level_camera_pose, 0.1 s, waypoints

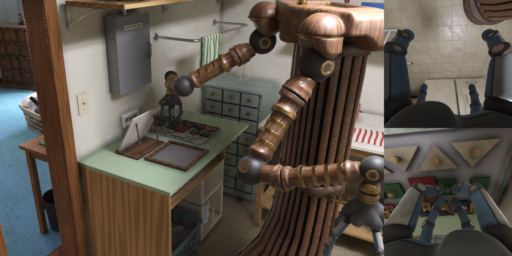R -126 901 2234, 0 100 0, -19 0 98, 30, tips 0 -25 179, 25 0 179, 0 25 179, -25 0 179. L 539 822 956, 0 100 0, -23 0 97, 195, tips 0 110 179, 110 0 179, 0 -110 179, -110 0 179. Base. Camera 959, 0 39 92, 100 -1 0
R469725809500600500481500598030t500500500i500500500m500500500r500500500 L635705489500600500477500597195t500500500i500500500m500500500r500500500 B500500500

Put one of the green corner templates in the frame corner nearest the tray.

R469726808500600500477500597031i501500500m500501500r499500500 L635706489500600500477500597195
